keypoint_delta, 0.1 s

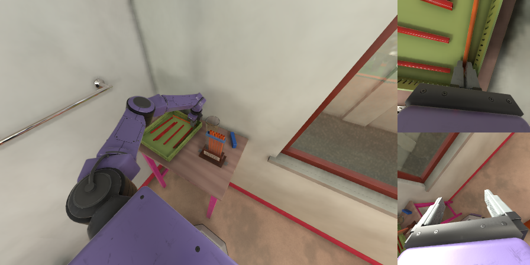R 535 364 -149, 38 81 44, 43 27 -86, 94. L -38 638 634, -16 98 14, 53 -4 85, 9. Base. Head 35 49. Camera 657, 0 75 66, 100 0 0

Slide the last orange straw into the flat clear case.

R500500500 L500497500498500496502500504
